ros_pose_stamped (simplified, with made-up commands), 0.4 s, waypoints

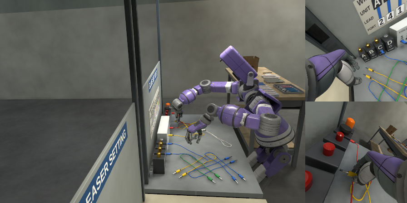R 574 -335 60, 5 -1 -100, -20 -98 0, 8, tips 15 35 124, 24 58 126, 6 58 125, -10 42 56. L 461 352 224, 1 0 -100, -98 -17 -1, 26, tips 15 -26 124, 23 -67 126, 6 -67 125, -10 -41 66. Base. Camera 519 1601 899, 13 -94 -32, -99 -12 -5
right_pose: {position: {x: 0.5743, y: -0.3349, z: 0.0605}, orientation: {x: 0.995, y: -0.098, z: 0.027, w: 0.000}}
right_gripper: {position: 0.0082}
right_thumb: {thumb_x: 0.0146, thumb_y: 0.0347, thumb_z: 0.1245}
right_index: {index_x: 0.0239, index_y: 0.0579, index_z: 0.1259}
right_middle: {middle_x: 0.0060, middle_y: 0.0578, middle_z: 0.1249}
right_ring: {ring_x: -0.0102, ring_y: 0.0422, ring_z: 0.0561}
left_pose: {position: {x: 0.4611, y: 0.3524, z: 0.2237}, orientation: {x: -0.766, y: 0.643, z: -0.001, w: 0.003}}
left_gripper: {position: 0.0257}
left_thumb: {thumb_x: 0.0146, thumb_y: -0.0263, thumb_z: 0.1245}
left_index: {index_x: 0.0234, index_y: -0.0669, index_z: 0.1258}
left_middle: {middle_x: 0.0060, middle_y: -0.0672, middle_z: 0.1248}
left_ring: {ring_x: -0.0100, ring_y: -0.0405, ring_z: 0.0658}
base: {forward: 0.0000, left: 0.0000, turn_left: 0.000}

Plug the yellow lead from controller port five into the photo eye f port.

right_pose: {position: {x: 0.5785, y: -0.3348, z: 0.0604}, orientation: {x: 0.996, y: -0.089, z: 0.027, w: 0.000}}
right_gripper: {position: 0.0000}
right_thumb: {thumb_x: 0.0169, thumb_y: 0.0507, thumb_z: 0.1190}
right_index: {index_x: 0.0220, index_y: 0.0485, index_z: 0.1228}
right_middle: {middle_x: 0.0060, middle_y: 0.0520, middle_z: 0.1223}
right_ring: {ring_x: -0.0102, ring_y: 0.0422, ring_z: 0.0560}
left_pose: {position: {x: 0.4612, y: 0.3525, z: 0.2236}, orientation: {x: -0.766, y: 0.643, z: -0.001, w: 0.002}}
left_gripper: {position: 0.0258}
left_thumb: {thumb_x: 0.0147, thumb_y: -0.0262, thumb_z: 0.1245}
left_index: {index_x: 0.0234, index_y: -0.0668, index_z: 0.1258}
left_middle: {middle_x: 0.0059, middle_y: -0.0673, middle_z: 0.1248}
left_ring: {ring_x: -0.0100, ring_y: -0.0400, ring_z: 0.0652}
